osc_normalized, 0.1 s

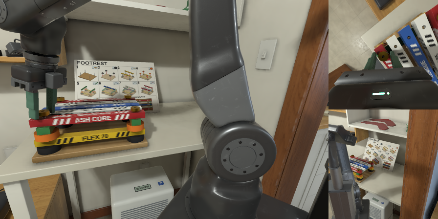R 511 178 139, 19 9 -98, 42 -91 0, 40. Base. Camera 12 324 286, 54 -79 -30, -82 -58 4

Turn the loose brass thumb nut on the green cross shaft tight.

[0.001, 0.001, -0.001, -0.039, 0.076, 0.000, 0.26, 0.000, 0.000, 0.000]
